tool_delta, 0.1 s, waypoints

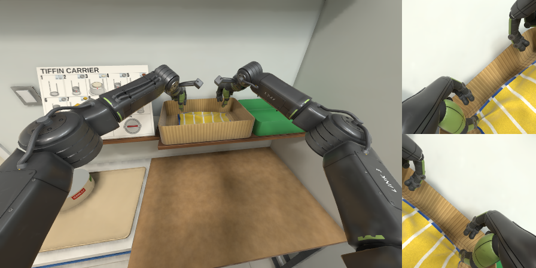R 103 248 636, -9 95 29, -29 -30 91, 28, tips 15 25 124, 24 68 125, 7 68 125, -10 40 66, -22 40 59. L -89 256 608, 1 96 29, -4 29 -96, 28, tips 15 -26 124, 23 -68 125, 6 -68 125, -10 -40 66, -21 -39 59. Base. Head -9 34. Camera 1449, 0 57 82, 100 0 0

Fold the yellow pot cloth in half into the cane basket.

R505493464501500500499t500500500i500500500m500500500r500500500l500500499 L500508464499499500499t500500500i500501500m500500500r500500500l500500500 B500500500 E497500
